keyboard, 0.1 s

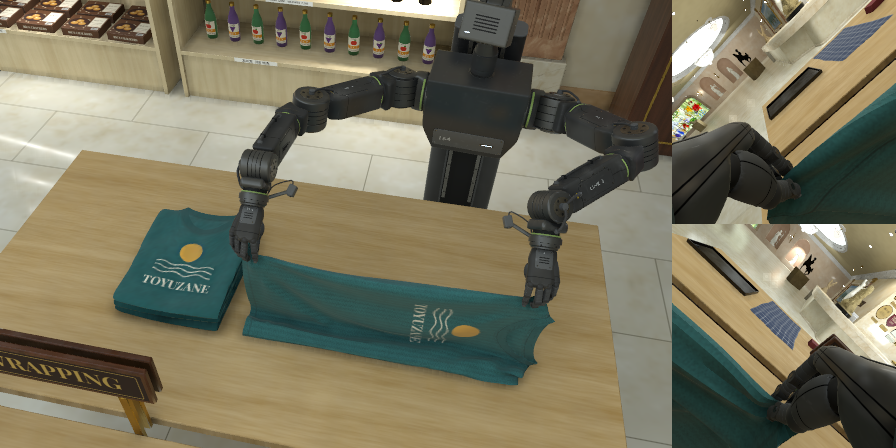R -169 1029 912, -4 99 -17, -20 -17 -97, 0, tips 13 32 105, 18 43 106, 2 41 105, -11 38 102, -23 40 92. L 414 1029 797, -3 99 -16, 19 16 97, 0, tips 13 -31 105, 18 -44 106, 1 -42 106, -11 -38 102, -23 -40 92. Base. Camera 2055, 1 71 70, 100 -1 0

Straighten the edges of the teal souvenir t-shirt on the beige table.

-
